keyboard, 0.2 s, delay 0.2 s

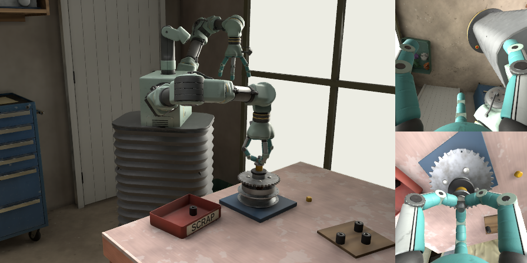R 218 468 1329, 0 100 0, 94 0 -33, 14, tips 0 -15 132, 14 7 132, -13 7 132. L 176 238 1947, 0 100 0, -17 0 -99, 142, tips 0 82 147, 71 -41 147, -71 -41 147. Base. Camera 636, 0 26 97, 100 0 0

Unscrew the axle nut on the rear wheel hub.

R> r1 s1 e22 z8 thumb 0 -2 0 index 1 1 0 middle -1 1 0
